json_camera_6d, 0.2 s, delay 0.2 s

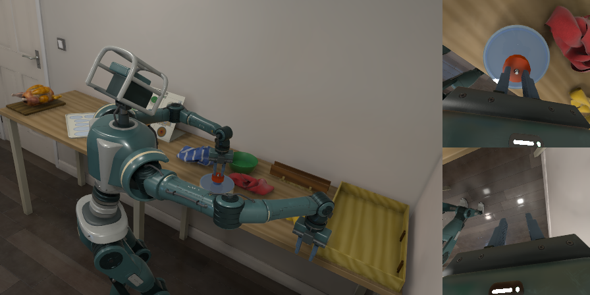R 283 359 1111, -13 88 46, 83 35 -43, 40. L -13 121 1562, -13 88 46, 99 10 7, 25. Base. Camera 941, 13 -88 -46
{"right": {"position": [0.283, 0.359, 1.111], "rotation": [0.541, -0.320, 0.777, 0.830, 0.350, -0.434], "gripper": 0.040}, "left": {"position": [-0.013, 0.121, 1.562], "rotation": [-0.012, -0.467, 0.884, 0.992, 0.105, 0.069], "gripper": 0.025}, "base": [0.000, 0.000, 0.000]}

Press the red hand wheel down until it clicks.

{"right": {"position": [0.283, 0.359, 1.111], "rotation": [0.541, -0.320, 0.777, 0.830, 0.350, -0.434], "gripper": 0.040}, "left": {"position": [-0.015, 0.134, 1.569], "rotation": [-0.013, -0.467, 0.884, 0.992, 0.104, 0.069], "gripper": 0.025}, "base": [0.000, 0.000, 0.000]}
